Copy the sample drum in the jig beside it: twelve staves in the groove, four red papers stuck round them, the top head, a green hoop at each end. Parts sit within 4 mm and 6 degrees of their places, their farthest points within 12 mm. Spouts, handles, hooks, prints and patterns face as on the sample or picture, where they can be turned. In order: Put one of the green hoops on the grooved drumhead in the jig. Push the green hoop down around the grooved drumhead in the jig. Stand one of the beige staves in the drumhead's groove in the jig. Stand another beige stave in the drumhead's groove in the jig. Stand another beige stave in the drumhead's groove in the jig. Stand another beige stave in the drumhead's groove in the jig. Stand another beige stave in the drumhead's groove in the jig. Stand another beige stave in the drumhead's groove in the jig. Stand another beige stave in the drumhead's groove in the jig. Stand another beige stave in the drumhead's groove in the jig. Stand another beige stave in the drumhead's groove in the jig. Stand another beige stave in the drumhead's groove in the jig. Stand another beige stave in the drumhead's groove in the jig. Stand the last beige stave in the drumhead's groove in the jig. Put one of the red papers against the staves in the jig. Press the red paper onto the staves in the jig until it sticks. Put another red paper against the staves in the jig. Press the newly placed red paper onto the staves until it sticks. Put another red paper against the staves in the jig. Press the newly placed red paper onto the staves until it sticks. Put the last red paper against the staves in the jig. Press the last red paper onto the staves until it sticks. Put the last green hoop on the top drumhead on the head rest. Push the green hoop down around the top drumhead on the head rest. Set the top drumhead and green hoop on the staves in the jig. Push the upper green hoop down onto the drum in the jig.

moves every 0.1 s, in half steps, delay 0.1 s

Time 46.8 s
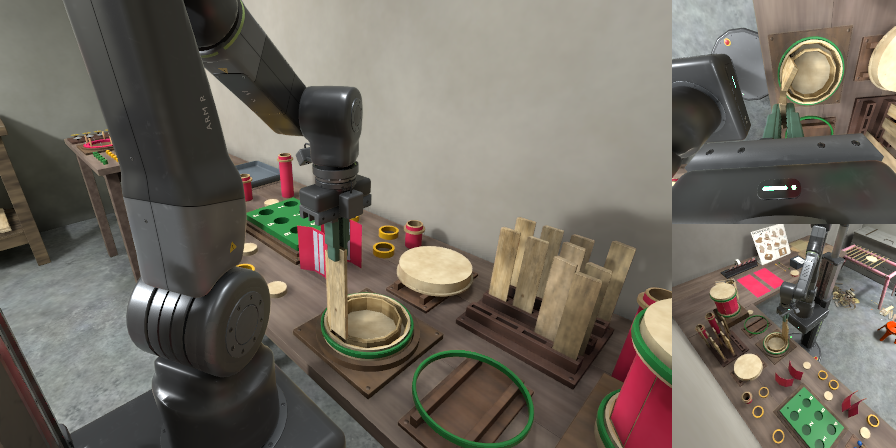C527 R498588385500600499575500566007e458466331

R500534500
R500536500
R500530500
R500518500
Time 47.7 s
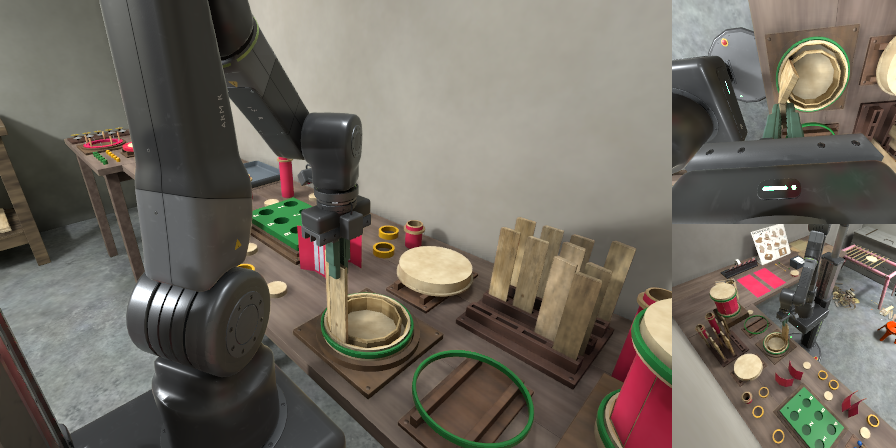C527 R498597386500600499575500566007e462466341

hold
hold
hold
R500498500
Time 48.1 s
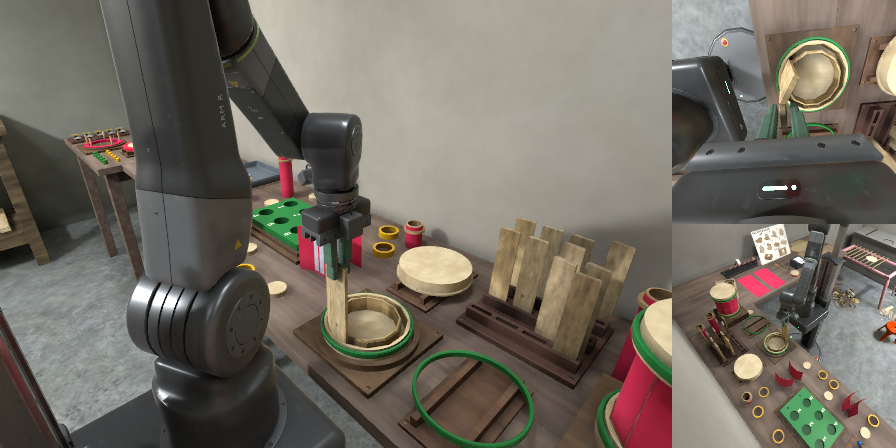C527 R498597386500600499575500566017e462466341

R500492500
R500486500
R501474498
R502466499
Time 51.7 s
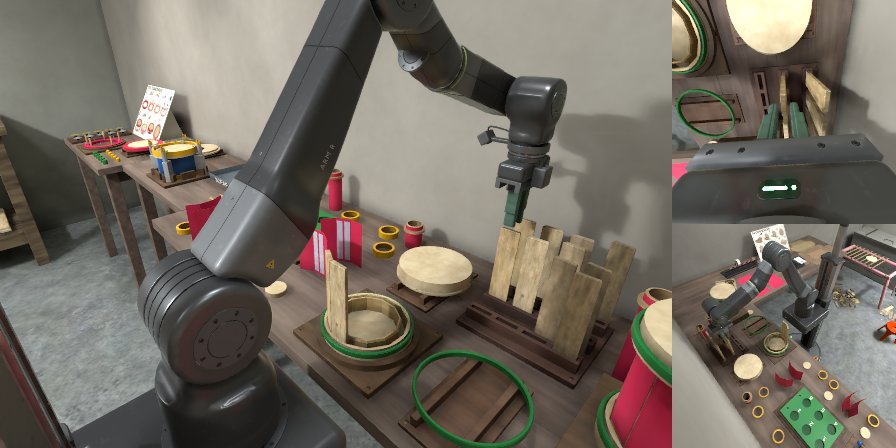C527 R584591418499600500575500567017e511490377

R499542498
R501528498501500498500
R499512498
hold
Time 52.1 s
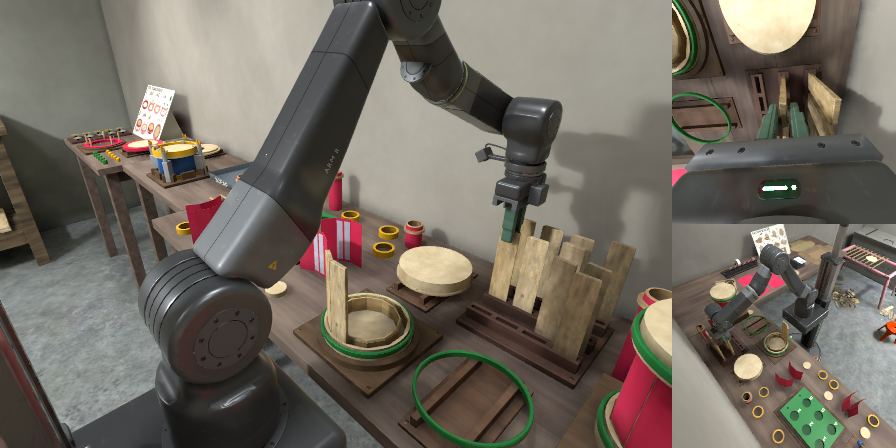C527 R584598417500600500575500567017e514492379

hold
hold
R498498499500500500483
hold
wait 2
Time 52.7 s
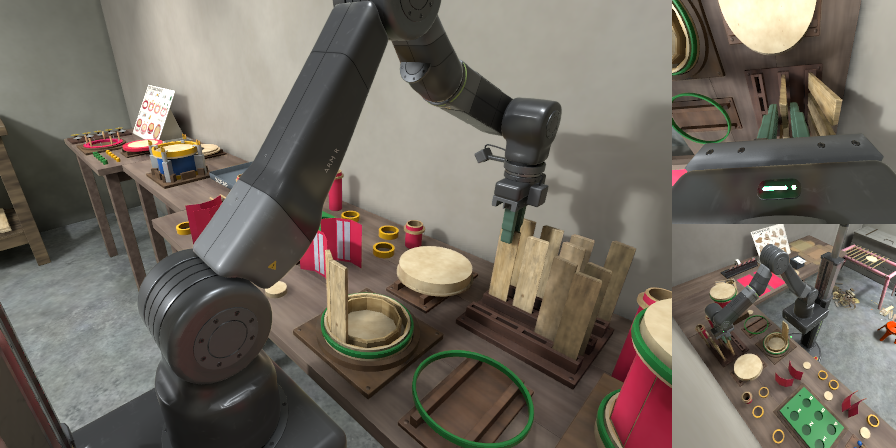C527 R584598417500600500575500567008e513492379

hold
hold
R498494499
R498484499
R498464499
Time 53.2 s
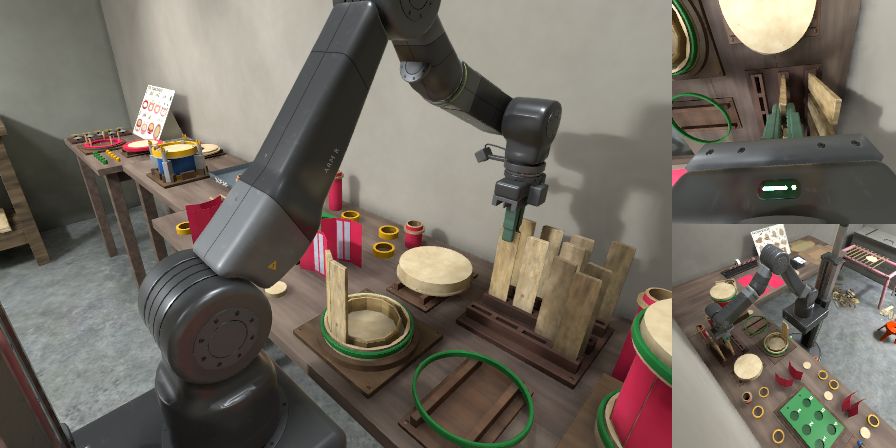C527 R584598417500600500575500567007e513492379

R498442499
R491426495
R479422488500498500500
R458436478500492500500
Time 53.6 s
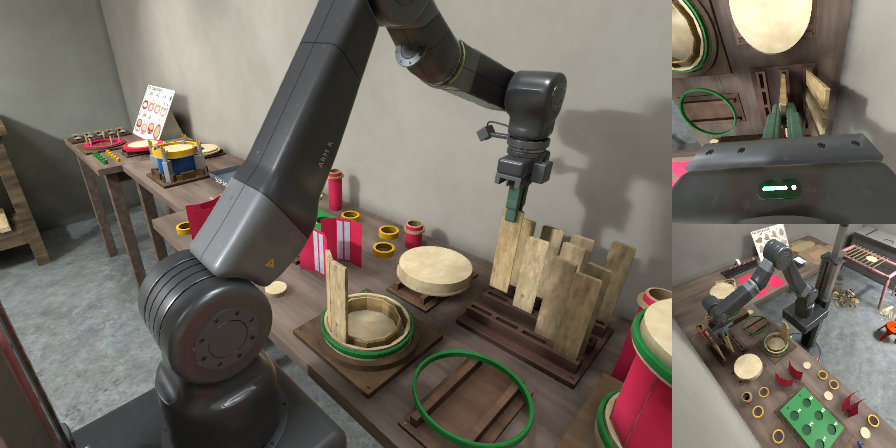C527 R583585417500600500575500567007e510489376

R435466467500488500500
R413492455498484499500
R397506446498480499500
R387510443499478502500
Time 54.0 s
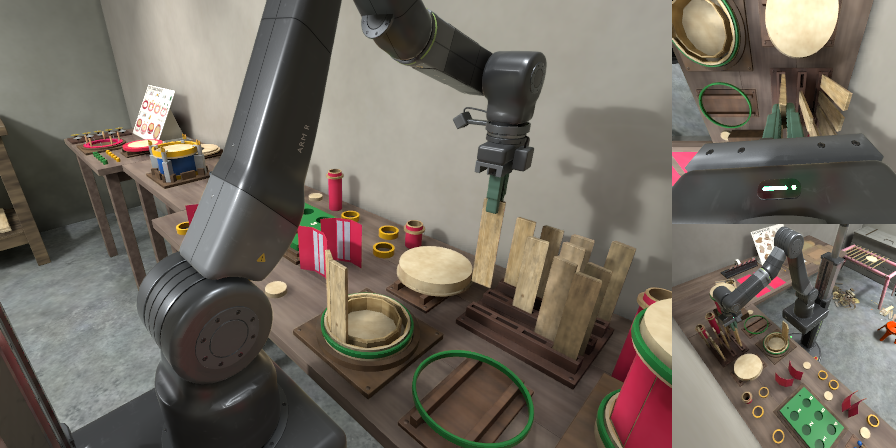C527 R568579409501600500567500574007e498479368

R386512441499480502500
R388512441499480502500
R388512441500478500500
R386512441500478500500
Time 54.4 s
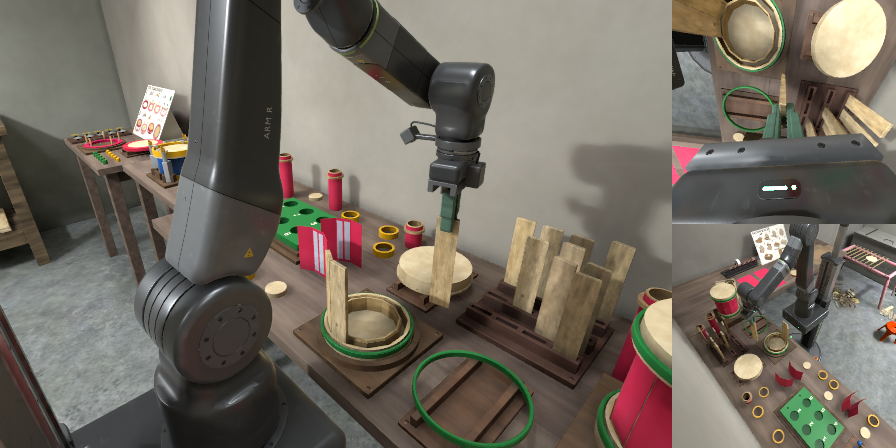C527 R543582396500600500555500584007e482471357

R386512441499480502500
R389512444499480502500
R395510445499480502500
R409510453499482502500
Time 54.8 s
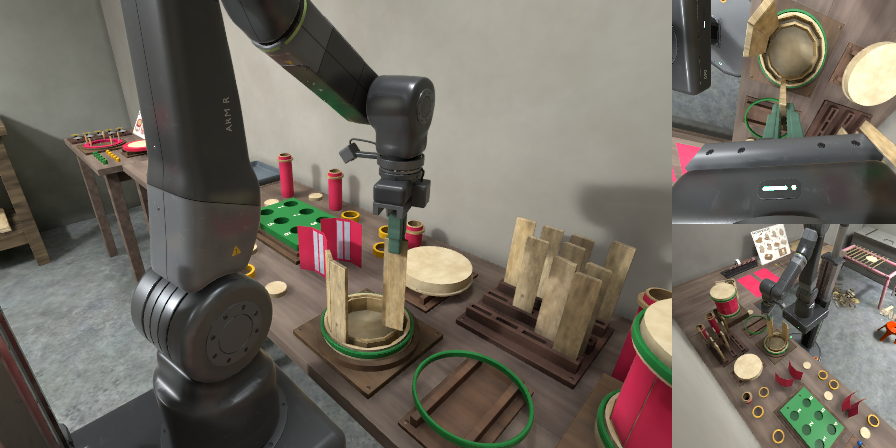C527 R519585384501600500541500591007e466466342

R433508464499486502500
R460504478499492502500
R484502491
R496500499500500500500
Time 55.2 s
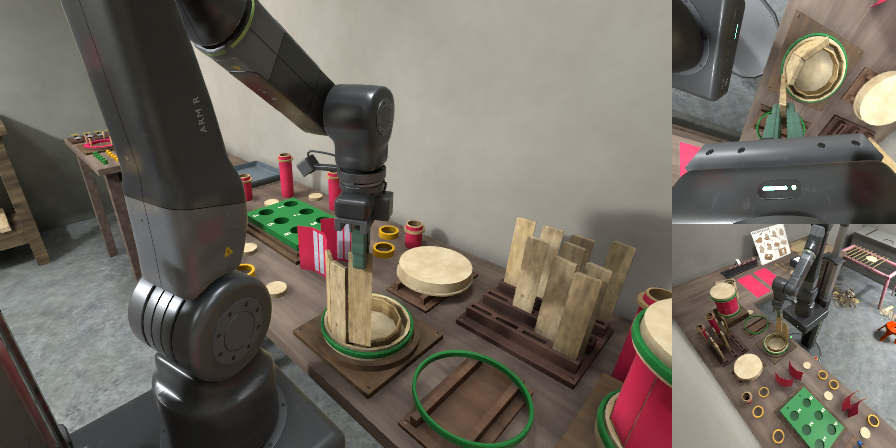C527 R506586377500600500532500595007e457466330

hold
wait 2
R502500501
R503500503
hold
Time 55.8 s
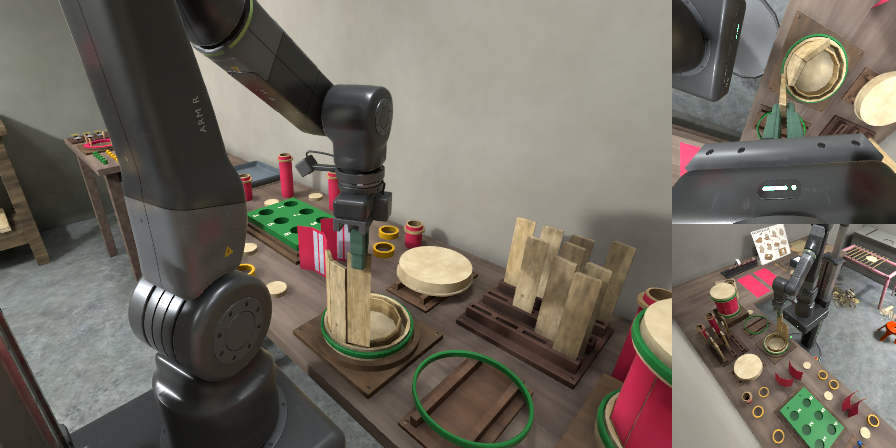C527 R506586377500600500532500595007e457466330

hold
hold
R497504510
R493508519
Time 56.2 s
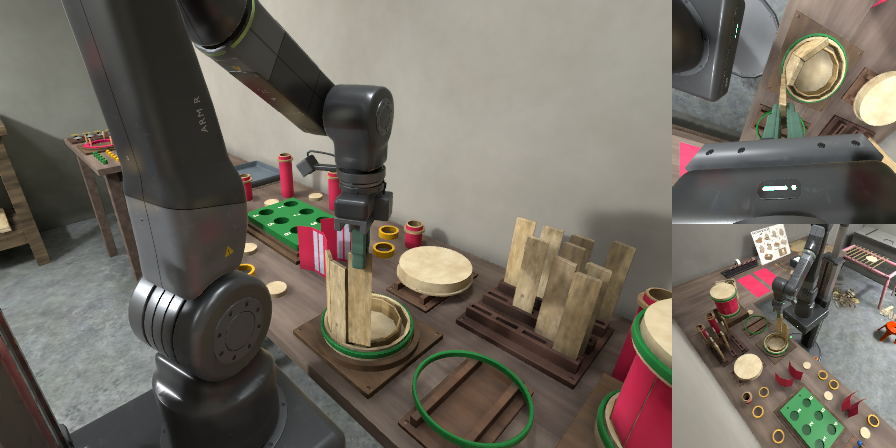C527 R507587377500600500533500595007e457466330

R493512517
R497516510
R499526504
R499534502
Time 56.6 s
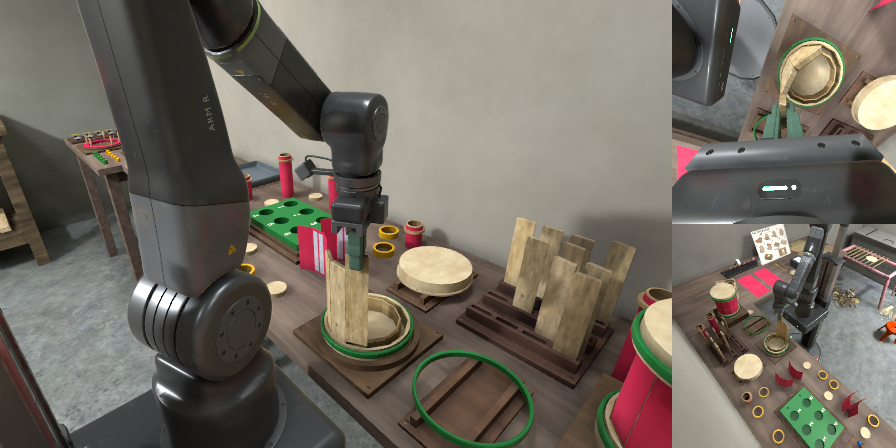C527 R506590380500600500532500595007e459466334

R500534500
R500530500
R500518500
R500506500
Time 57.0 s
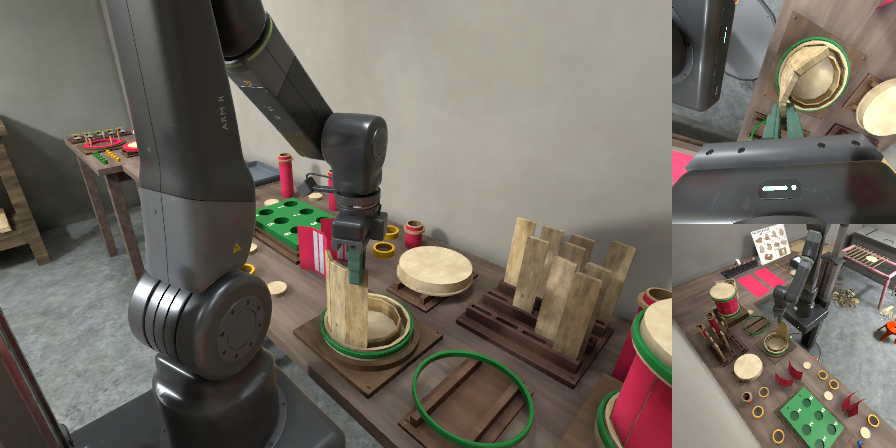C527 R505597381500600500533500595007e463466340

hold
hold
R500500500500500500510
hold
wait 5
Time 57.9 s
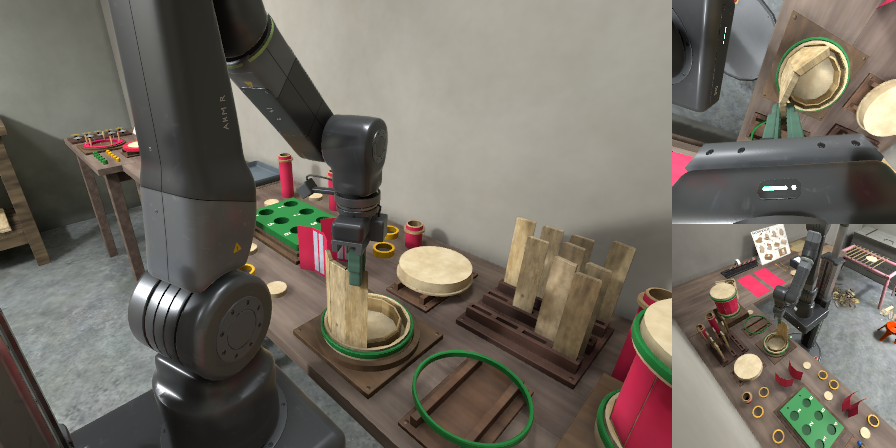C527 R506597381500600500532500595007e464466341

hold
R500496500
R500490500
R500480500
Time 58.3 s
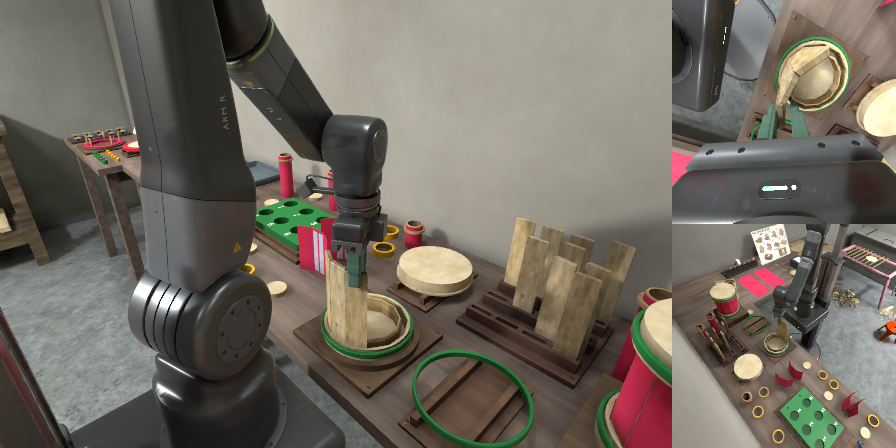C527 R506597381500600500532500595017e463466341

R501470498
R508464500500502500500
R525464507500504500500
R551476517500508500500
